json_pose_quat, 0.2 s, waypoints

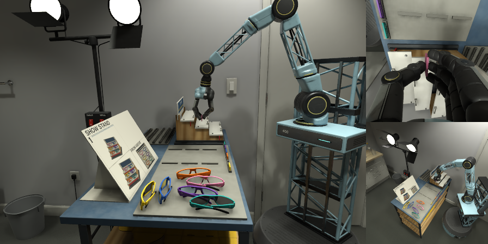R 478 -405 191, 5 -15 -99, 81 -57 13, 1, tips 0 -13 176, 30 10 177, 0 11 178, -30 9 178. Base. Camera 1227 709 452, -47 -85 -22, -87 49 -3
{"arm": {"position": [0.478, -0.405, 0.191], "rotation": [0.079, 0.886, 0.457, -0.013], "gripper": 0.001, "thumb": [0.000, -0.013, 0.176], "index": [0.030, 0.010, 0.177], "middle": [0.000, 0.011, 0.178], "ring": [-0.030, 0.009, 0.178]}, "base": [0.000, 0.000, 0.000]}

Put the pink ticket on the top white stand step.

{"arm": {"position": [0.466, -0.459, 0.207], "rotation": [0.090, 0.885, 0.457, -0.021], "gripper": 0.000, "thumb": [0.000, -0.007, 0.173], "index": [0.030, 0.007, 0.176], "middle": [0.000, 0.008, 0.177], "ring": [-0.030, 0.006, 0.177]}}
